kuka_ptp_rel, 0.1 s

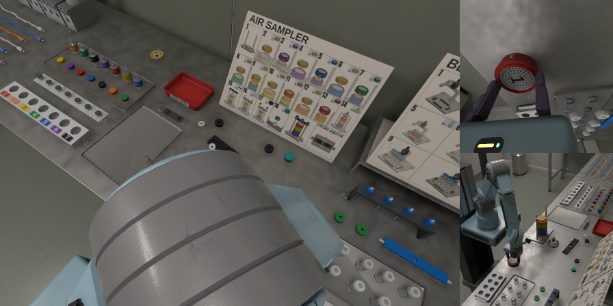R joints 24 34 -6 125 3 24 47, 421 -193 35, 0 0 -100, 100 1 0, 62. Torso joints 552. Base. Camera 285 -125 664, 45 26 -86, 55 -83 4

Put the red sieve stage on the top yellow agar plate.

PTP_REL {A1 -0.44, A2 -1.31, A3 -0.48, A4 -0.08, A5 -0.62, A6 1.64, A7 -0.20}
GRIP(56.3)
